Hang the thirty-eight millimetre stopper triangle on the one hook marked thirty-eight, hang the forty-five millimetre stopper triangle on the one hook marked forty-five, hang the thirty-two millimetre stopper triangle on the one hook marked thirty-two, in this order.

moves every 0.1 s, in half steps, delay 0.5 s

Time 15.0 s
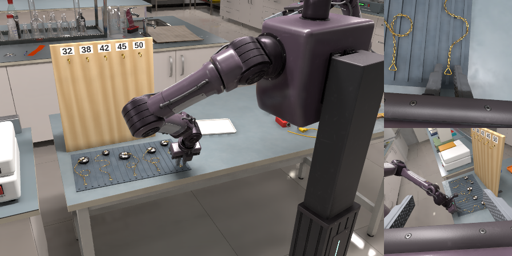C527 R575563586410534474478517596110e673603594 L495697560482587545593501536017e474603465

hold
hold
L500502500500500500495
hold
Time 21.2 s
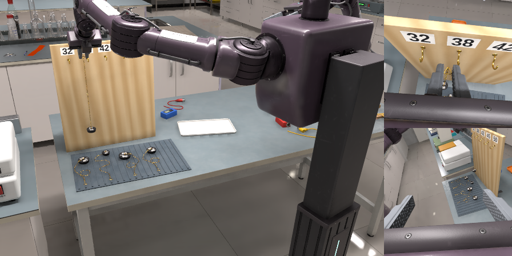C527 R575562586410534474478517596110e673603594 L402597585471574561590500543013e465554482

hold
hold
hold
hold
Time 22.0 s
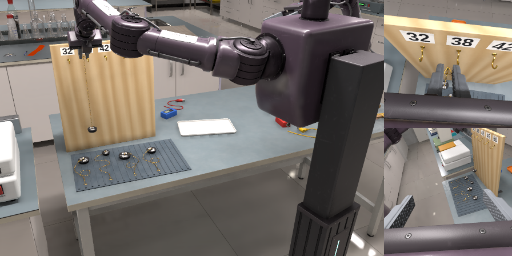C527 R575562586410534474478517596110e673603594 L402597585471574561590500543013e465554482

L506500518500502500500
L508502521e505492527
L508500518
L509498516
L509500511500502500500
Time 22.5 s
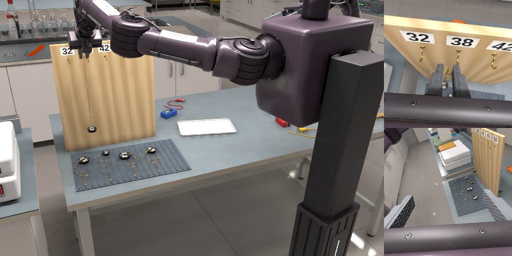C527 R575562585410534474478517596110e673603594 L402597586471574561590500543013e465554482

L508500505
L504502500
L503504498
L502506496
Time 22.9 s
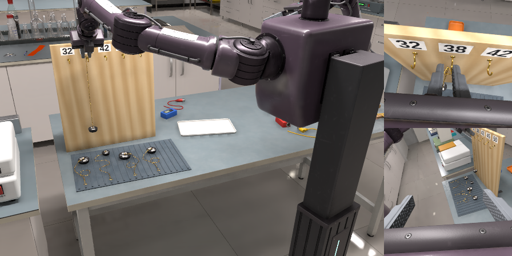C527 R575563586410534474478517596110e673603594 L403598590472574561591500542013e466553486

L502508496
L504508495
L504508495
L504508495
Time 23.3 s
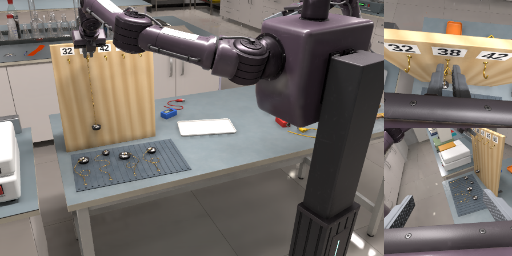C527 R575562586410534474478517596110e673603594 L404598592472574561591500541013e466553488

L502508496
L502506499
L503504501
L503500501
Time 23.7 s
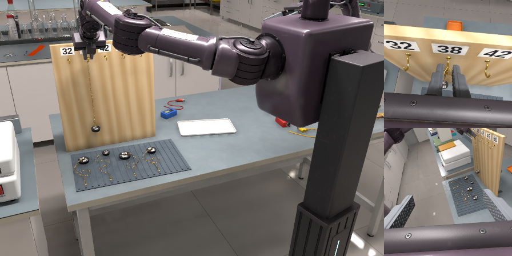C527 R575562586410534474478517596110e673603594 L404600592472574561591500541013e466554487

hold
hold
hold
hold
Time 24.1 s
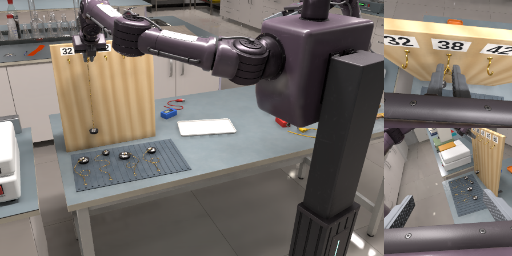C527 R575562586410534474478517596110e673603594 L404602592472574561591500541013e466555487

hold
hold
hold
hold
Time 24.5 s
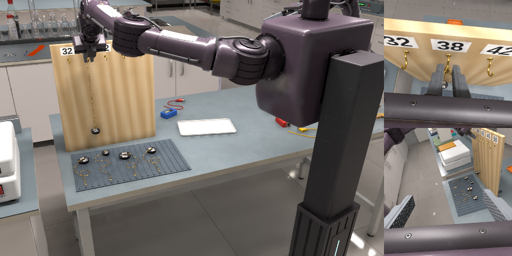C527 R575563586410534474478517596110e673603594 L404603592472574561591500541013e466555487

hold
hold
hold
hold
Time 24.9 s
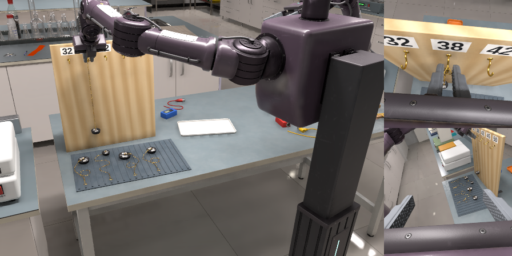C527 R575562586410534474478517596110e673603594 L404602592472574561591500541013e466555487

hold
hold
hold
hold
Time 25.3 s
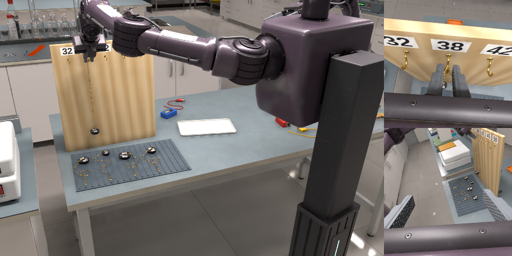C527 R575562586410534474478517596110e673603594 L404602592472574561591500541013e466555487

L503498498500500500514
hold
hold
hold
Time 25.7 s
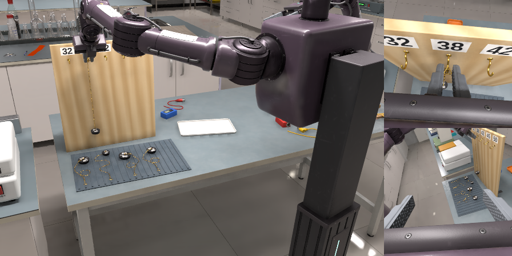C527 R575562586410534474478517596110e673603594 L404602592472574561591500541013e466555487

hold
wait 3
L504498495
L506498487
L510498473
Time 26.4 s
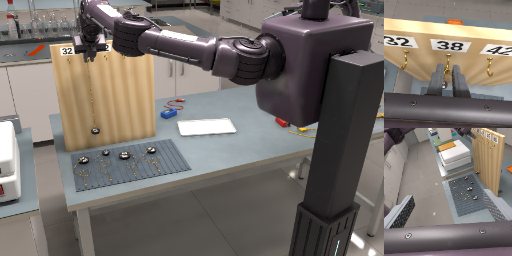C527 R575562586410534474478517596110e673603594 L404602592472574561591500541014e466555487

L516500456
L521504441
L523514429
L523528424499502498500
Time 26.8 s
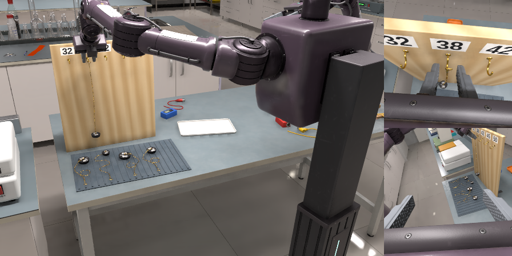C527 R575563586410534474478517596110e673603594 L405602592472574561591500541027e466555487

L515548426496502498500
L507568433496502498495
L502584436496502498500
L500594437495502499500
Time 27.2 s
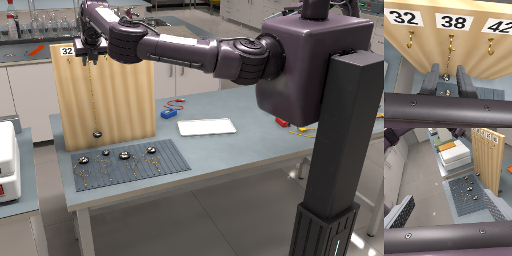C527 R575562586410534474478517596110e673603594 L408603582472574561591501541027e465557476

L499596436495502499500
L498596434494502497495
L498594434496502498495
L498596434496502498500
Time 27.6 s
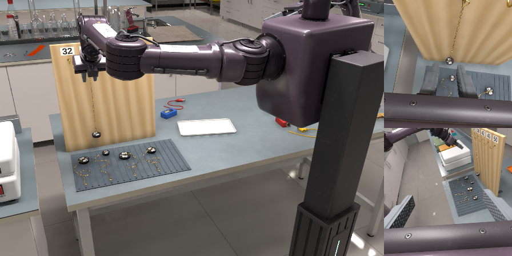C527 R575562585410534474478517596110e673603594 L411616566474576559592500540027e466562461

L498596434495502499500
L497596437495502499500
L500596440496502498500e498508504
L500596444496502498500
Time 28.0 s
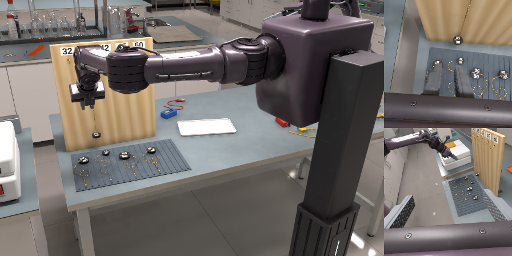C527 R575562585410534474478517596110e673603594 L410635554476579557592500539020e469567452

L499594454496502500500
L501594462496502500500
L503586473
L502578480
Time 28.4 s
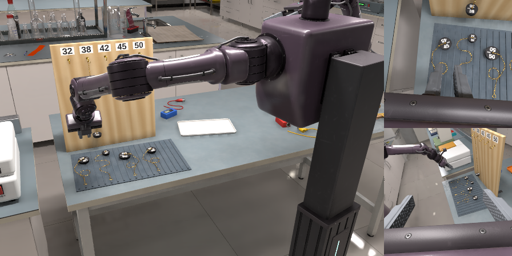C527 R575562585410534474478517596110e673603594 L409660538478581554593500537017e470571448

L503562489
L502544496
L503528498
L503514498
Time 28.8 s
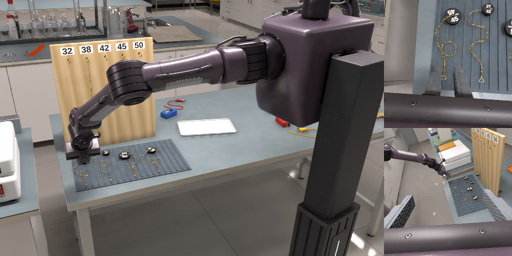C527 R574562585410534474478517596110e673603594 L408681528480583552593500536017e469575453

L502504499
hold
hold
hold
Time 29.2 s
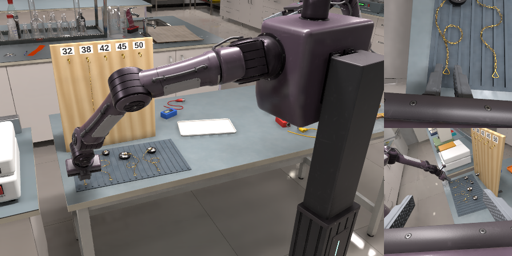C527 R574562585410534474478517596110e673603594 L408693526480583552593500536017e468581459

hold
hold
L500496500
hold
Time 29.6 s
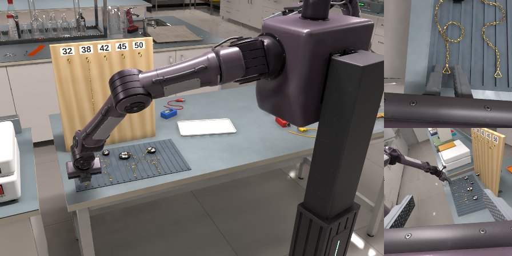C527 R575562585410534474478517596110e673603594 L408696526480583552593500536017e468583460

hold
hold
hold
hold
